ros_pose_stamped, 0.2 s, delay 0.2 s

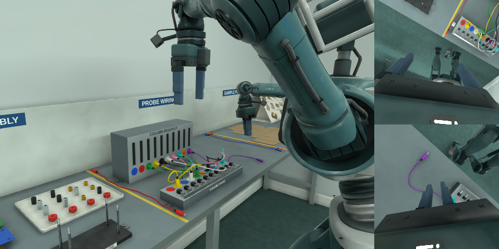R 339 -391 150, -16 9 -98, -57 80 17, 21. L 362 206 377, 0 0 -100, 0 -100 0, 110. Base. Camera 95 779 450, 42 -88 -22, -90 -43 1
right_pose: {position: {x: 0.3394, y: -0.3908, z: 0.1505}, orientation: {x: 0.308, y: -0.947, z: -0.066, w: 0.065}}
right_gripper: {position: 0.0212}
left_pose: {position: {x: 0.3622, y: 0.2057, z: 0.3770}, orientation: {x: 1.000, y: 0.000, z: 0.000, w: 0.000}}
left_gripper: {position: 0.1100}
base: {forward: 0.0000, left: 0.0000, turn_left: 0.000}

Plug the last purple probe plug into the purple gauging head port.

right_pose: {position: {x: 0.3023, y: -0.4328, z: 0.1263}, orientation: {x: 0.002, y: -0.978, z: -0.097, w: 0.187}}
left_pose: {position: {x: 0.3623, y: 0.2057, z: 0.3770}, orientation: {x: 1.000, y: 0.000, z: 0.000, w: 0.000}}
base: {forward: 0.0001, left: -0.0002, turn_left: 0.000}
